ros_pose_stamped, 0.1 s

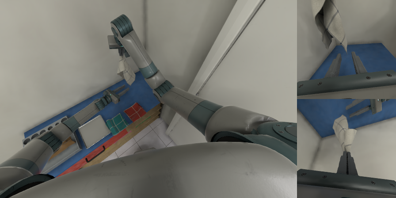R 753 32 1185, 56 15 -81, -5 99 14, 2. L 703 61 895, 61 -76 -22, -78 -63 0, 39. Base. Head -12 58. Camera 124 -12 1607, 51 -11 -85, -21 -98 0
right_pose: {position: {x: 0.7531, y: 0.0322, z: 1.1846}, orientation: {x: -0.005, y: 0.952, z: 0.076, w: 0.295}}
right_gripper: {position: 0.0021}
left_pose: {position: {x: 0.7033, y: 0.0605, z: 0.8950}, orientation: {x: 0.704, y: -0.339, z: 0.564, w: 0.269}}
left_gripper: {position: 0.0386}
base: {forward: 0.0000, left: 0.0000, turn_left: 0.000}
head: {pan: -0.210, tilt: 1.014}

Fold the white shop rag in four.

right_pose: {position: {x: 0.7530, y: 0.0323, z: 1.1843}, orientation: {x: -0.005, y: 0.952, z: 0.076, w: 0.295}}
right_gripper: {position: 0.0045}
left_pose: {position: {x: 0.7199, y: 0.0376, z: 0.8896}, orientation: {x: 0.700, y: -0.340, z: 0.565, w: 0.272}}
base: {forward: -0.0001, left: 0.0001, turn_left: 0.000}
